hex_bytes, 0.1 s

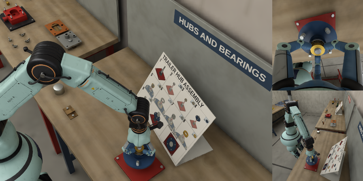R 5 1120 682, 0 100 0, -8 0 -100, 35, tips 0 -26 131, 22 14 131, -21 12 131. Base. Camera 1242, -1 75 67, 100 1 0

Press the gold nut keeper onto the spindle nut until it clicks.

7F27E775980080080090A8007B487387183A88079C83A880800800800
